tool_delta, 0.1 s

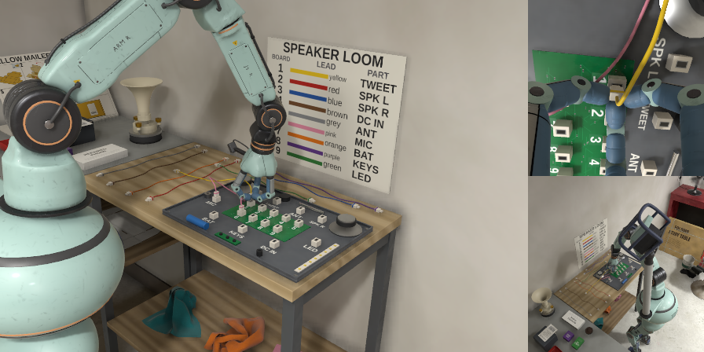R -18 573 1194, -14 98 14, 91 7 42, 4, tips 0 -14 133, 10 9 132, -3 2 128. Base. Camera 603, 1 39 92, 100 -2 0

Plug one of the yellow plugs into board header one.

R500501501500500499496t500512491i492483489m501500500 B500500500
